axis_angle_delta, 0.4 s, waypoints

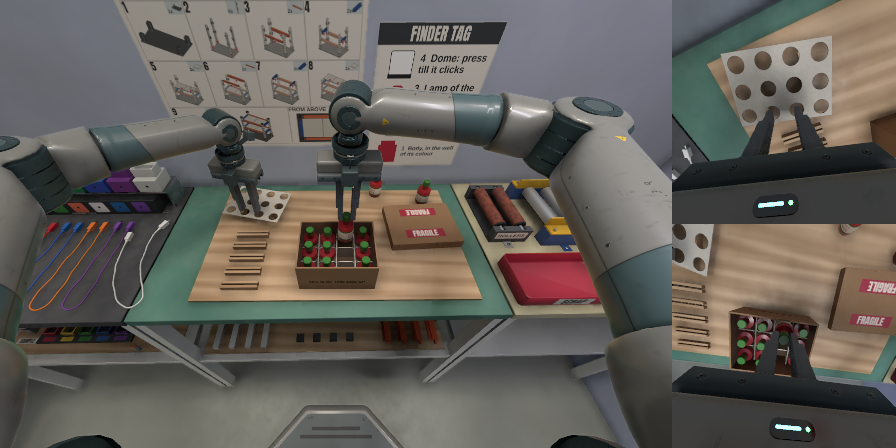R 575 -25 160, 0 0 -100, 0 -100 0, 20. L 701 266 60, 1 0 -100, -22 -98 0, 38. Base. Head 0 48. Camera 136 1 612, 67 0 -74, 0 -100 0

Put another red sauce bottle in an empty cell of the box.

right position: 0.0 -0.1 -5.2; rotation: 0.05 -0.98 0.21 0.1; gripper: 1.4
left position: 0.0 0.0 0.0
base: 0.0 0.0 0.0
